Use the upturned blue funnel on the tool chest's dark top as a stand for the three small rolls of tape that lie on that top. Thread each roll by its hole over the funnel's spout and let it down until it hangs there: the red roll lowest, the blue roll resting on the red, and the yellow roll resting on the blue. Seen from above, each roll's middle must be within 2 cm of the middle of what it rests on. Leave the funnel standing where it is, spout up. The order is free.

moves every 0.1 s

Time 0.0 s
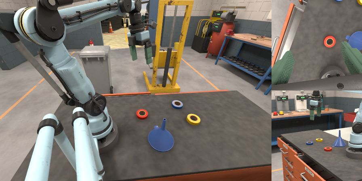C535 R508555392517599499563488424094

hold
R500505498500502500500
R499514494499506499500
R497526489499514497500
R495536484499523495500
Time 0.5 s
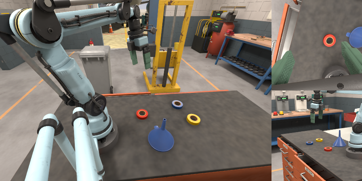C535 R507562389519598496553486416094

R494542481499529494500
R493542480499532492500
R493540481499533490500
R494538482500533489500
R495537483502532488500
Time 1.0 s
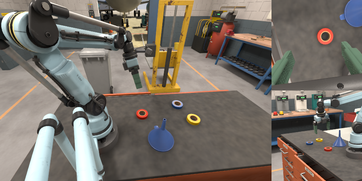C535 R504582380528594482499482402094

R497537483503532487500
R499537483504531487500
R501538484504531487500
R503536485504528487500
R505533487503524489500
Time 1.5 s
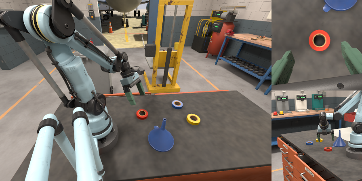C535 R504601372538588471448494415094

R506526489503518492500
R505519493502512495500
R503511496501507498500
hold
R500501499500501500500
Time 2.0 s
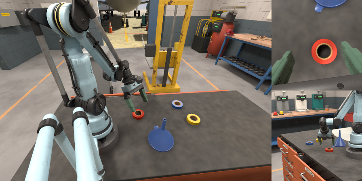C535 R506608369538587467435500424094

hold
R500500500
hold
R495500500
R486500500501500501500
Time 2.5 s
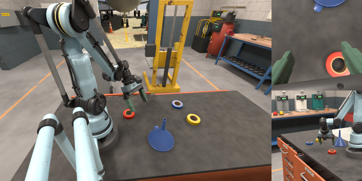C535 R505608369538587467435500424094

R475500500503502503500
R468500501504504504500
R470500501503503504500
R478501501
R488501500
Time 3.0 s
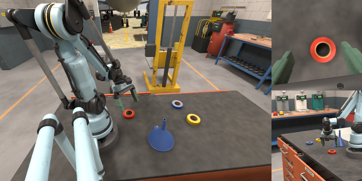C535 R492608369533589470433500426094

R495500500
hold
hold
R500500500500499501500
R498500500501497501500
R496500499501494501500
